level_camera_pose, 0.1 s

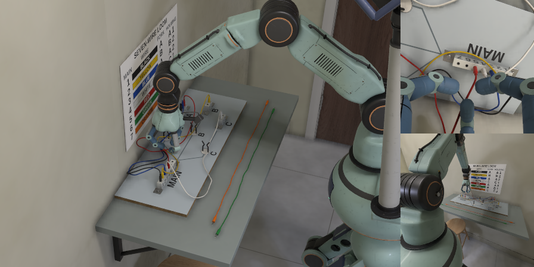R -75 1151 1425, 0 100 0, -56 0 -83, 23, tips 0 -20 132, 16 10 133, -17 10 133. Base. Camera 1254, 1 61 79, 100 -2 0
R481788606500600500444500417023t500500500i500500500m500500500 B500500500

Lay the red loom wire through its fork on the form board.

R481784612500600500428500431023
